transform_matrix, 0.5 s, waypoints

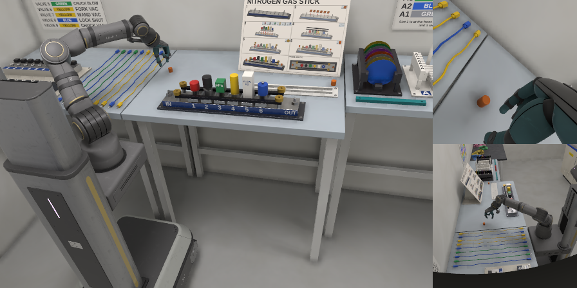R 516 -73 923, -2 -1 -100, 96 -29 -2, 19, tips 13 17 105, 13 61 106, 5 37 63. Base. Camera -700 -709 1509, 74 27 -62, 27 -96 -9
matrix: 0.286 0.958 -0.020 0.516 0.958 -0.286 -0.006 -0.073 -0.011 -0.017 -1.000 0.923; gripper: 0.019; thumb: 0.013 0.017 0.105; index: 0.013 0.061 0.106; middle: 0.005 0.037 0.063
base: 0.000 0.000 0.000

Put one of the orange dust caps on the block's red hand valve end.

matrix: 0.004 1.000 0.000 0.569 1.000 -0.004 0.003 -0.070 0.003 0.000 -1.000 0.895; middle: 0.005 0.037 0.062
